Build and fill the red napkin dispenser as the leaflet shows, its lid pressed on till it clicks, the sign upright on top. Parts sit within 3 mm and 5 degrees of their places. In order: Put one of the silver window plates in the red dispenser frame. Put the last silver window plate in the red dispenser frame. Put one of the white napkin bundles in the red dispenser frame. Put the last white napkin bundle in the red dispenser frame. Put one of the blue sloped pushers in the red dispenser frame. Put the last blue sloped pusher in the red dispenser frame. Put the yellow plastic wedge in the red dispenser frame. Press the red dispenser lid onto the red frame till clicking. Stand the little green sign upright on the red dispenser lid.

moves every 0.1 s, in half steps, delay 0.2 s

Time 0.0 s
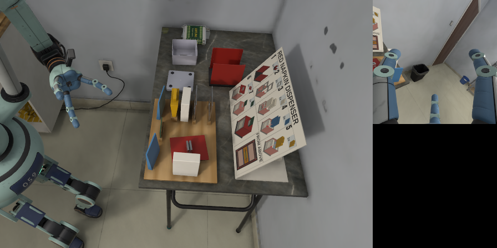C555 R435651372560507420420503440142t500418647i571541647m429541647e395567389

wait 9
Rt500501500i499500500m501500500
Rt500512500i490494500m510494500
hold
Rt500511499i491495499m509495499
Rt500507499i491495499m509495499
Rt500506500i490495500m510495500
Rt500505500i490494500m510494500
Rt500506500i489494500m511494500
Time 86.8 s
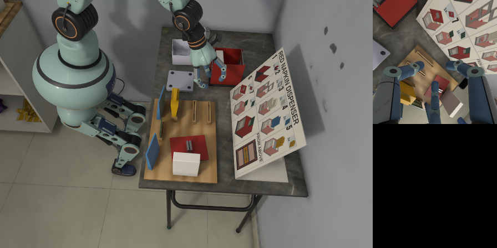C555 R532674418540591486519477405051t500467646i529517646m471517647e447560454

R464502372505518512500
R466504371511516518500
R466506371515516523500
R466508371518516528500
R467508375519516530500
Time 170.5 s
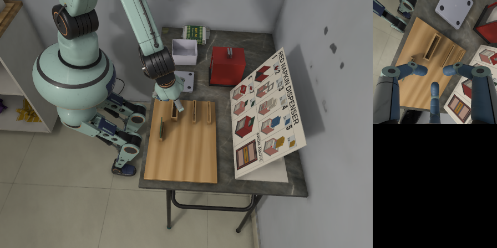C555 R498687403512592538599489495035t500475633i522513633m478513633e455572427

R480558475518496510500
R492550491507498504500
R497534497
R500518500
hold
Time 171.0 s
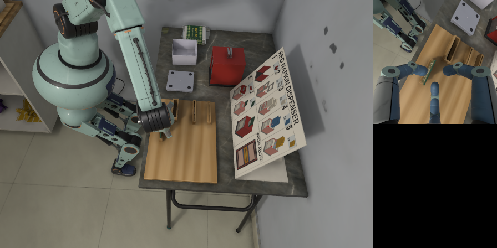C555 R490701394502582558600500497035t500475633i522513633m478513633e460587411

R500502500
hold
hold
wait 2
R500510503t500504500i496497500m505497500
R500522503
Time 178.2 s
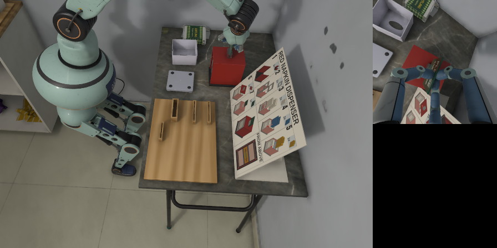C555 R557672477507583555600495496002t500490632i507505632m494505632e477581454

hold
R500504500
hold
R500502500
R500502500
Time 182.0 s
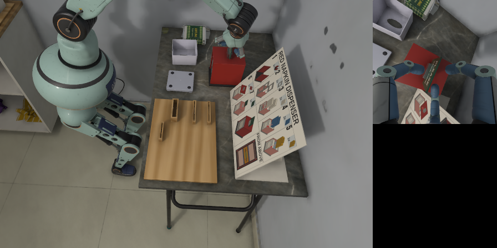C555 R558674476507583555600494496045t500469632i526516633m474516632e477581454

R485460493491502492500
R472460484483504489500
R462468480477506483500
R458478478474506481500
R457480476474506481500
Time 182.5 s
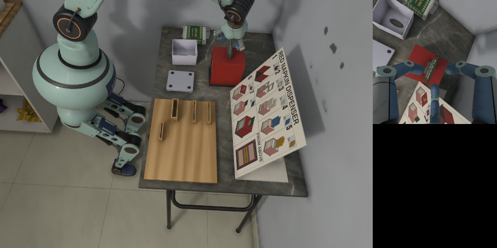C555 R552664473517588545599484493045t500469632i527516633m474516632e465570457

R455480475473506479500
R457482476473506479500
R456482478474508478500
R457484476473508479500
R457484476473508479500
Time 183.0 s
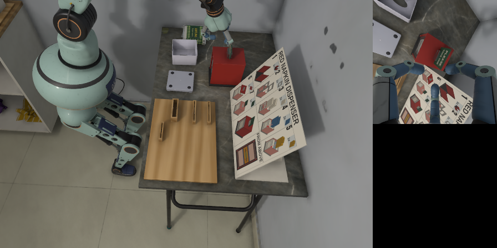C555 R541659466537590521593463493045t500469632i527516633m474516632e443558461

R460484479476506482500
R464486480479506482500
R473490485483504486500
R482492490489502491500
R491496495
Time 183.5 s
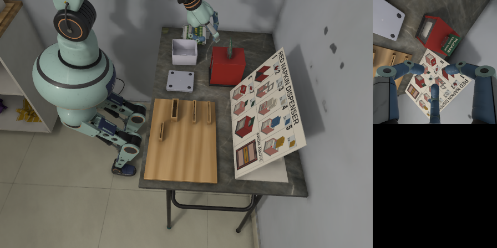C555 R532655460553585501585447497045t500469632i527516633m474516632e426553463

hold
hold
hold
hold
hold
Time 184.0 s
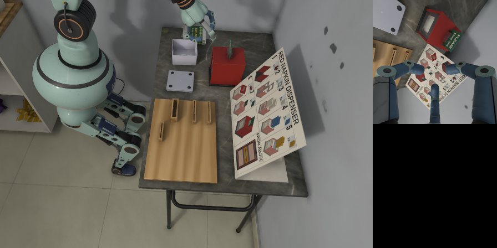C555 R530655459555584498584445498045t500469632i527516633m474516632e424553463

hold
hold
hold
hold
hold
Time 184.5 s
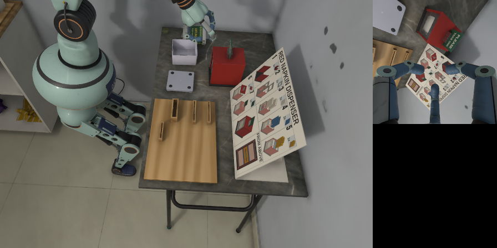C555 R530655459555584498584445498045t500469632i527516633m474516632e424553463

done
